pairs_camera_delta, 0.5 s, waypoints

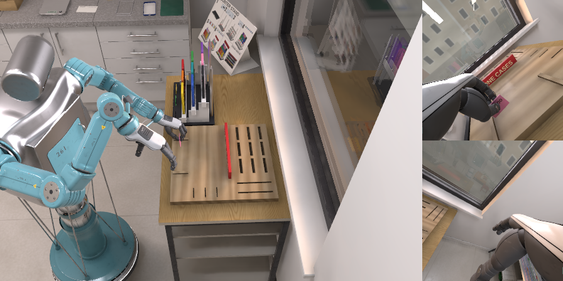R -166 55 1213, 1 66 75, 94 26 -24, 96, tips 15 -12 123, 21 106 124, 4 106 125. L -149 -9 1853, 23 71 66, -97 13 19, 0, tips 17 -44 121, 22 -58 124, 4 -56 124. Base. Camera 1466, 0 -67 -75

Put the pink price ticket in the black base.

R: position x=+0 y=+0 z=+0 | L: position x=-62 y=-96 z=+97 rotation rx=-2.4 ry=+4.3 rz=-3.2 thumb thumb_x=+0 thumb_y=-9 thumb_z=-4 index index_x=+0 index_y=+6 index_z=-2 middle middle_x=+0 middle_y=+5 middle_z=-2
